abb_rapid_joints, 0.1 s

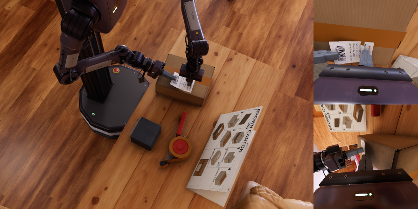R joints -18 19 -50 106 47 -13 -84, 429 -66 127, 93 6 -37, -37 -2 -93, 0. L joints 75 -3 -101 54 -70 -4 61, 515 -58 118, 1 -7 -100, 100 6 0, 0. Torso joints 844. Base. Camera 665 -877 1624, -16 39 -91, 93 38 0
T_ROB_R: MoveAbsJ [-18.3,18.5,-49.7,105.9,46.8,-13.4,-84.3], vmax, fine, tool0;
T_ROB_R: g_MoveTo 0.0;
T_ROB_L: MoveAbsJ [75.3,-3.1,-100.9,53.6,-69.6,-4.1,60.6], vmax, fine, tool0;
T_ROB_L: g_MoveTo 0.0;
Set_torso [843.9];
Set_base [0.0,0.0,0.0];

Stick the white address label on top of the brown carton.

T_ROB_R: MoveAbsJ [-18.2,18.4,-49.7,105.8,46.7,-13.4,-84.2], vmax, fine, tool0;
T_ROB_R: g_MoveTo 13.0;
T_ROB_L: MoveAbsJ [75.1,-3.2,-101.0,53.3,-69.3,-4.1,60.5], vmax, fine, tool0;
Set_base [-0.1,0.1,0.0];
